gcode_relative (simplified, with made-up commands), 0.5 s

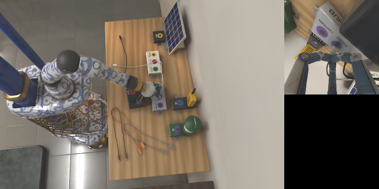R 641 -97 879, 64 0 -77, -16 98 -14, 0, tips 0 -9 133, 4 2 132, -7 7 133. Base. Camera 519 -564 2034, 2 38 -93, 100 -10 -2

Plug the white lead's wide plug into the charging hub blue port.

G91 G1 X5.0 Y0.6 Z-2.3 A1.2 B0.8 C-2.0 S0.0
